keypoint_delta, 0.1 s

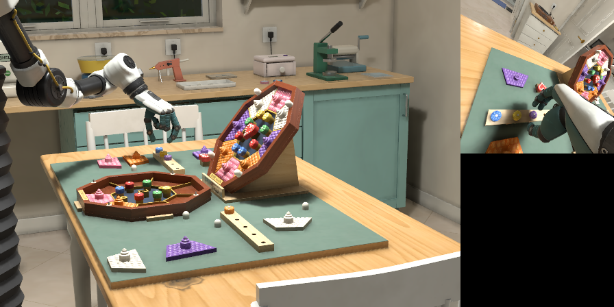R -202 461 2116, 0 100 -1, 98 0 -18, 35, tips 15 22 125, 24 71 126, 6 72 125, -10 41 66, -21 39 59. Base. Camera 1331, 0 24 97, 100 2 0

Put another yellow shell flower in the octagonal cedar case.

R501521524504500500495499502t500500500i500500500m500501500r500500499l500500500 B500500500
